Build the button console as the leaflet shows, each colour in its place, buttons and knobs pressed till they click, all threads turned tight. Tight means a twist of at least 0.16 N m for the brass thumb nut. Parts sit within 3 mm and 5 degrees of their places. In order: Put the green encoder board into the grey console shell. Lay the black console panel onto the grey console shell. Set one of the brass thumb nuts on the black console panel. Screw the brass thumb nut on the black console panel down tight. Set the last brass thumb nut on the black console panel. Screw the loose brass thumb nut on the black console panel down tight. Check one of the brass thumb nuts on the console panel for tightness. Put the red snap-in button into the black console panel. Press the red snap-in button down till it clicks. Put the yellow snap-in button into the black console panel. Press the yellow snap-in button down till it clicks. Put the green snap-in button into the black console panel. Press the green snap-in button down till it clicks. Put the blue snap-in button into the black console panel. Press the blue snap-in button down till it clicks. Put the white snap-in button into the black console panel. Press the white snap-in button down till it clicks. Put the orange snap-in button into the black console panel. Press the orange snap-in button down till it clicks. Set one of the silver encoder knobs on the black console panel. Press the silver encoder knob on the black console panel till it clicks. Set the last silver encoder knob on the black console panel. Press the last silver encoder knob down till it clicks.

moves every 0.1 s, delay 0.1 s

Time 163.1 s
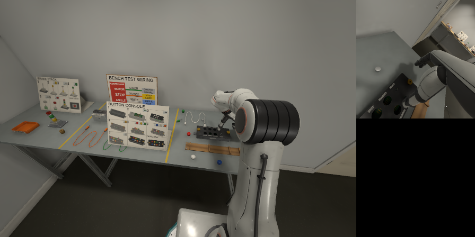C542 R586657401501600500599500513131t522492676i533642679m509646678r486557594l469555584e546548299 E508541

R498500498501484500500t500511500i500492499m500488500
R498500499501484501500t500512500i500490500m500488500
R499500499500485501500t500515500i500489500m500488500
R500499499500487500500t500512500i501488500m500488500
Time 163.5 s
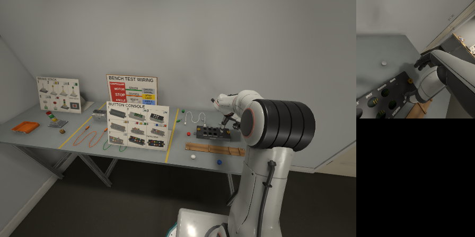C542 R586658401500600500593500536099t522509677i533629678m509629678r486557594l469555584e546544293 E508541

R500499498501490500500t500510500i500489500m500488500
R499499499501492500500t500509500i500489500m500488500
Rt500508500i500488500m500488500
Rt500508500i500488500m500488500
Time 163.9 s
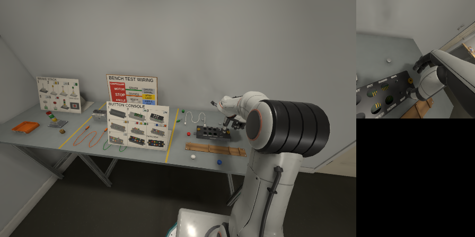C542 R585658401500600500586500552069t522524677i533615678m509613678r486557594l469555584e547543290 E508541

Rt500508500i500488500m500488500
R501499498t500509500i500487500m500488500
Rt500509500i500494500m500495500
Rt500503500i500494500m500495500
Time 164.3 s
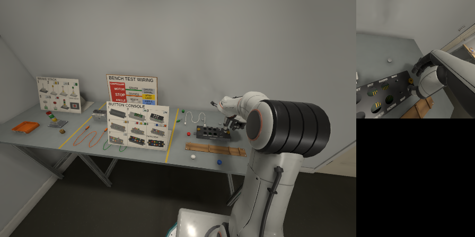C542 R585658401500600500585500552043t522534677i534599678m509597678r486557594l469555584e547543290 E508541

Rt500503500
Rt500501499i500497499r500500499l501500500
R500506499t499500500i500499500r500499500
R499515499500499501500t500502500i500499500r500500499
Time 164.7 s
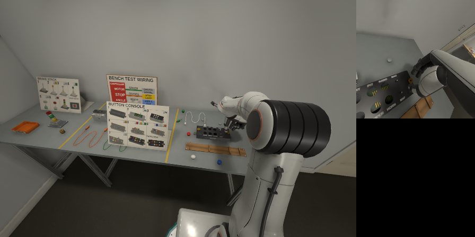C542 R586658401500600500585500552033t522539677i534593678m509593678r486557594l469555584e547543290 E508541

R499517498t500505499i500497499m500498499r500500498l500500498
R500512498t500501500i500500499m501500500r500501500l500500501
R500505499i500501500m500501500r500500501l500500501
hold
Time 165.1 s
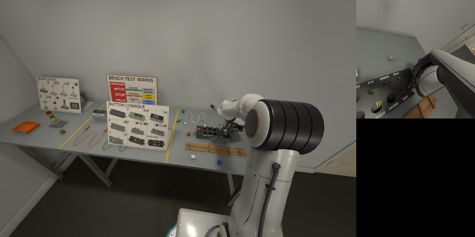C542 R585664401499600500585501553028t522542676i533591677m509592677r486557592l470555583e547544292 E508541

hold
Rt500503500i500497500m500496500
Ri500496500
Rt500504500i500496500m500496500
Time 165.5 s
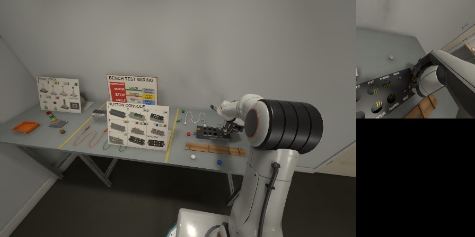C542 R585664401499600500585501553028t521542676i534591678m509591678r486557594l469555585e548544293 E508541

Rt500504500i500496500m500496500
Ri500496500m500496500
Rt500504500i500496500m500499500
Rt500504500i500501500m500501500
